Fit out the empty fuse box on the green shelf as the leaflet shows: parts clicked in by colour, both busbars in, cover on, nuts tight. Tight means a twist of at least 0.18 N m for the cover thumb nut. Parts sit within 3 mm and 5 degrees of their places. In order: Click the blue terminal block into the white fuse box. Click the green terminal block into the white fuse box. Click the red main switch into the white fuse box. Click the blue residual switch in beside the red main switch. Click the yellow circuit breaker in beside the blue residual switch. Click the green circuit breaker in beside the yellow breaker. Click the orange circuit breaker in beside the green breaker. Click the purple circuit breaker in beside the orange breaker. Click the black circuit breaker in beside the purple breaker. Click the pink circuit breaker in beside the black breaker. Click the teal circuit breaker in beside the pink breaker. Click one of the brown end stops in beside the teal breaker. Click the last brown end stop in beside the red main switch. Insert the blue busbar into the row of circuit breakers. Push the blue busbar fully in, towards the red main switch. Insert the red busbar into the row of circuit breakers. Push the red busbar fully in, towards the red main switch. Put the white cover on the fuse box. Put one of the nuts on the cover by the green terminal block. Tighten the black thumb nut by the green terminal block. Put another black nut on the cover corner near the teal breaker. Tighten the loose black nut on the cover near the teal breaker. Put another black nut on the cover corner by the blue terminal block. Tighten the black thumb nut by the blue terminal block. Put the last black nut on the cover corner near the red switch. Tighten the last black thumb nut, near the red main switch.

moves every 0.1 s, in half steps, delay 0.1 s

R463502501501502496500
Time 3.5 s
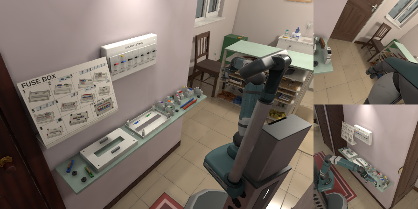C534 R639682604498600500511500599096t515488623i521606624m504606625e624617484

hold
R463494501e505508529
R463488503e504500531
R463480503e504494531
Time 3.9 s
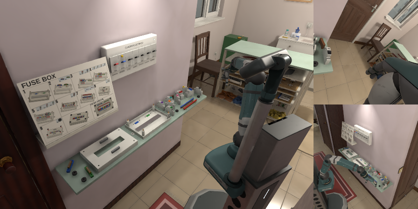C534 R639681604499600500511500599096t515488623i521606624m504606625e624616484

R463476501e504488531
R463468501e504480531
R465462501e504474531
R463458503e504472531
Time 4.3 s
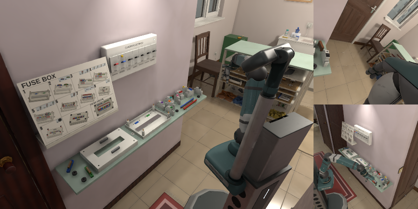C534 R639674604499600500511500599096t515488623i521606624m504606625e624611484

R463452503e504472531
R463448501e505472529
R463454501e504474531
R463460501e506474532
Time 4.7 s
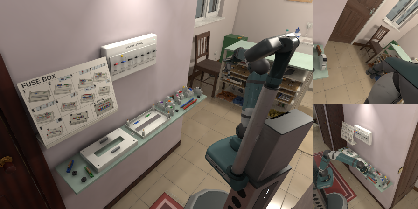C534 R640664604499600500511500599096t515488623i521606624m504606625e624601484

R461464503e506474534
R461462503e506474534
R461460503e506474534
R461458501e506474534
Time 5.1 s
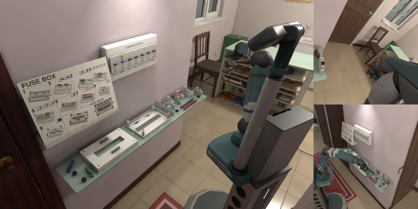C534 R640655604498600500511500599096t515488623i521606624m504606625e624593483

R461460501e506474534
R461458501e506474534
R461460503e506474534
R461462503e505474536
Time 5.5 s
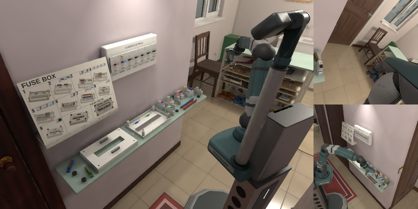C534 R640646604498600500511500599096t515488623i521606624m504606625e624584483

R461460503e505474536
R461458503e506474534
R461460503e506474534
R459462500e505474536
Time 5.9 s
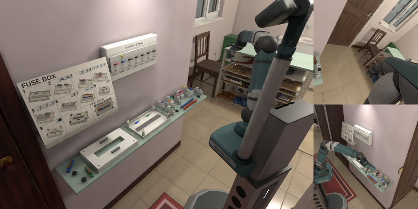C534 R640637604498600500511500599096t515488623i521606624m504606625e624575483

R459462502e505474536
R459456502e505474536
R461458503e505474536
R461460503e505474536
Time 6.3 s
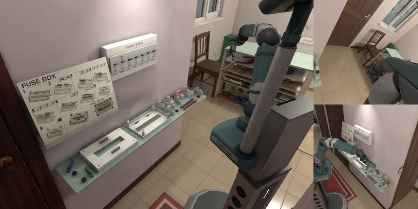C534 R640628604498600500511500599096t515488623i521606624m504606625e624566483

R459458502e505474536
R459458502e505474536
R459460502e505474536
R459460502e507474536
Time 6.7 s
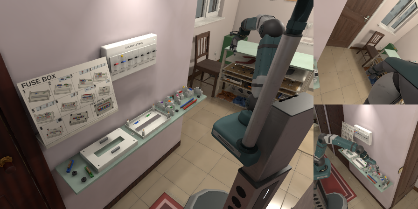C534 R640619604498600500511500599096t515488623i521606624m504606625e624556483

R457458502e505474536
R457460502e507474536
R457460500e507474536
R459458502e507476538
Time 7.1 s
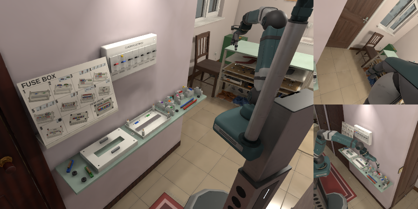C534 R640610604498600500510500599096t515488623i521606624m504606625e624547483

R459458502e507476538
R457462502e507476538
R457460502e507476538
R457458502e507476538
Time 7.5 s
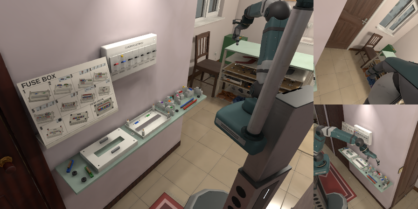C534 R640601604498600500510500599096t515488623i521606624m504606625e624538483

R457460502e507476538
R457460502e507476538
R457462502e507476540
R457460502e507476540
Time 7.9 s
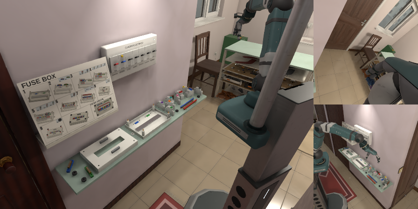C534 R640592604498600500510500599096t515488623i521606624m504606625e624529483

R457462502e507476540
R455466503e507478540
R455472503e506480542
R455480501e507490540
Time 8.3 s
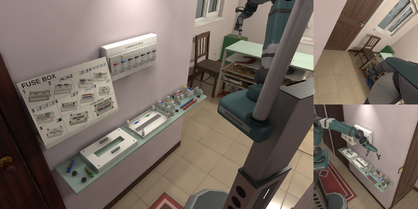C534 R640584604498600500510500599096t515488623i521606624m504606625e624521483

R455486501e507500540
R455492501
hold
hold
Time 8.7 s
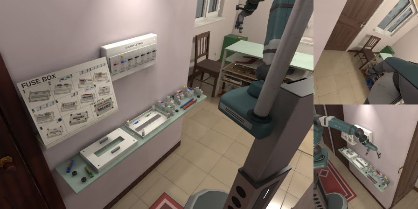C534 R640582604498600500510500599096t515488623i521606624m504606625e624516483

hold
R482534519501506496500
R507570536503510494500
R515592538503512494500
R512598531505512495500
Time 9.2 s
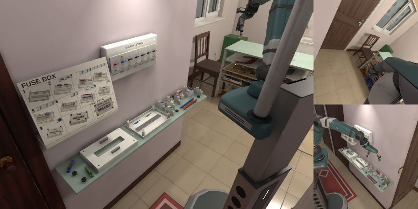C534 R645589606499600501513499599096t515488623i521606624m504606625e625518487

R510602522505510495500
R510602514505510495500
R507600505505512495500
R510600502507512495500
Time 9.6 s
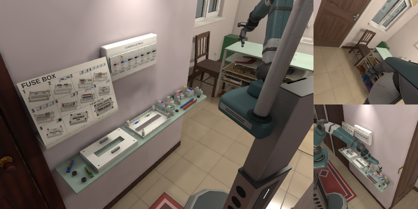C534 R655610611500600504519496598096t515488623i521606624m504606625e629523495

R511602498507512495500
R511602494505510495500
R511600488505510495500
R510598482505512495500
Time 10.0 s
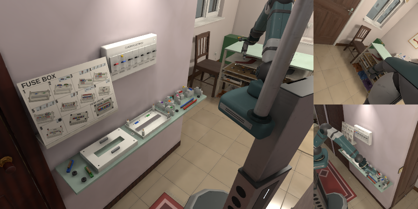C534 R665631610501600509525491596096t515488623i521606624m504606625e634529502

R509598475505512495500
R510598471505512495500
R507596465505512495500
R506594458505512495500
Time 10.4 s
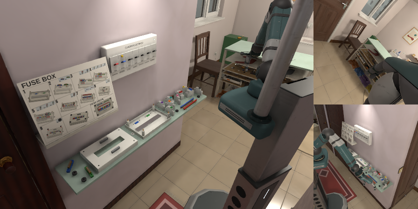C534 R674651603503599513531487594096t515488623i521606624m504606625e640537508

R505590454505512495500
R504590450505512495500
R500586445505512495500
R498584438505512495500
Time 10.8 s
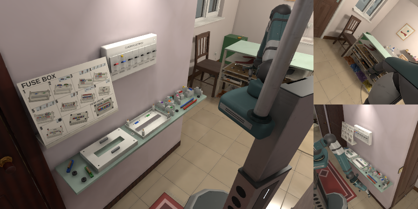C534 R681671592506598517538482591096t515488623i521606624m504606625e647545513

R495580432505512495500
R492576427505512495500
R489570422505512495500
R485566420505512495500
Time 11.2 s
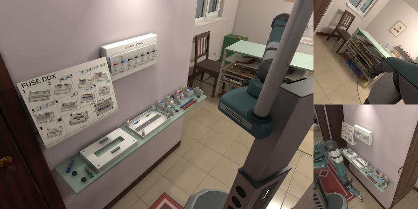C534 R685687576509597520544478587096t515488623i521606624m504606625e655556517

R482560415505512495500
R478554412505514495500
R473548409507514495500
R469540406507514493500
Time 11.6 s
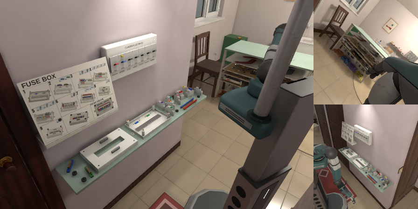C534 R685700557514596524550473582096t515488623i521606624m504606625e663568518

R466532404505512493500
R462526403505512495500
R458516402505514495500
R455508404505514493500
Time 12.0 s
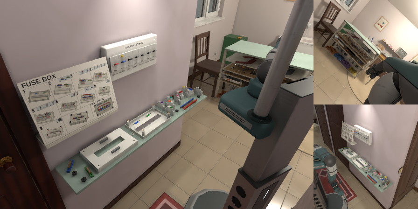C534 R682706535519594527556467576096t515488623i521606624m504606625e670582517

R452500409505512493500
R454494422505512495500
R466496455503508496500
hold
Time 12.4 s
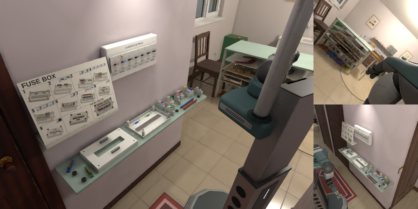C534 R676705514525592529561462569096t515488623i521606624m504606625e677596513

R484506507
hold
hold
B501500503
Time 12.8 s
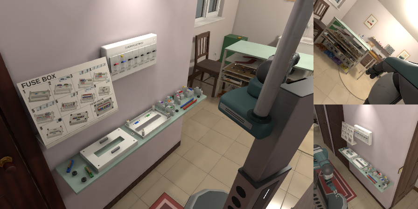C534 R675705512526592529562461568096t515488623i521606624m504606625e678598512

B503500508
B505500515
B506500521
B508500526
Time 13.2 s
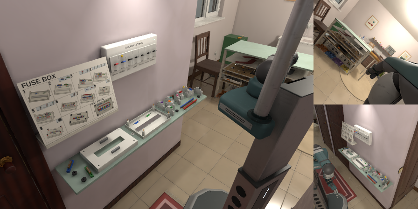C534 R673705514526592530560461569096t515488623i521606624m504606625e675598514

B510500531
B513500538
B514501544
B516501548
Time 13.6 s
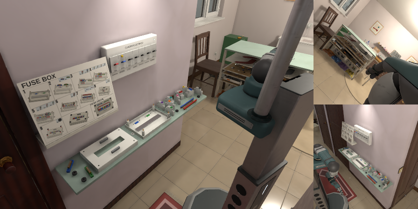C534 R664705521523592532554461575096t515488623i521606624m504606625e666598522

B517501552
B519501557
R480504506 B520501562
B522501566
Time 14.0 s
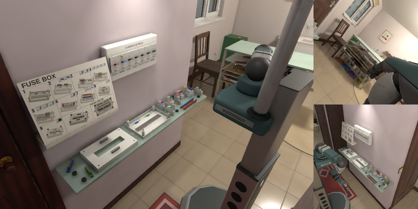C534 R646705532518592535542461582096t515488623i521606624m504606625e649598533

B523502570
B524502573
B525502576
B526502578
